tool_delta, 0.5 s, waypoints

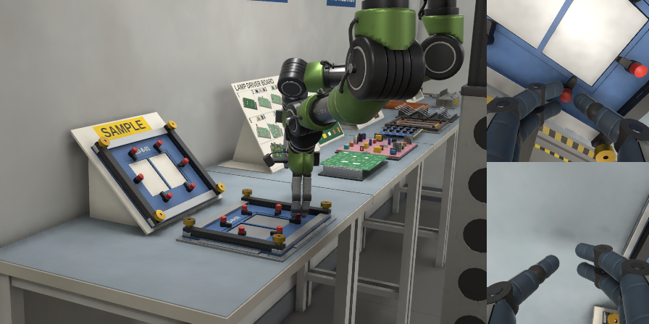R 136 372 1674, 0 100 0, -12 0 -99, 17, tips 0 -18 146, 12 16 147, -12 17 147. L 135 428 1432, 0 100 0, -6 0 100, 11, tips 0 15 146, 12 -13 147, -12 -14 147. Base. Camera 468, 1 22 98, 100 -3 0

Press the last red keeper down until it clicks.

R500500500500500500501t500499501i500500500m500501499 L500482491500500500507t500503500i500497499m500497500 B500500500
